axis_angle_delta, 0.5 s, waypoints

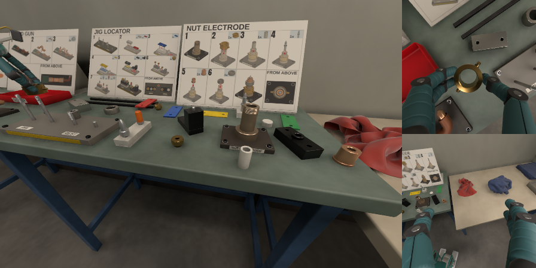R 289 -308 374, 79 18 -59, 23 -97 2, 126, tips 0 -75 146, 12 74 147, -12 74 147. L 214 757 84, 33 -5 -94, -20 -98 -2, 41, tips 0 29 145, 12 -29 146, -12 -29 146. Base. Head 37 31. Camera 180 55 182, 68 52 -52, 61 -80 0

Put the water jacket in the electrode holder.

right position: 0.1 0.0 0.0; thumb: 0.0 0.0 0.0; index: 0.0 0.0 0.0; middle: 0.0 0.0 0.0
left position: 3.4 -8.7 5.3; rotation: -0.42 0.73 0.54 1.1; gripper: 2.6; thumb: 0.0 -2.1 -0.7; index: 0.0 1.7 -0.5; middle: 0.0 1.6 -0.5
base: 0.0 0.0 -0.1
head: -0.2 -0.1
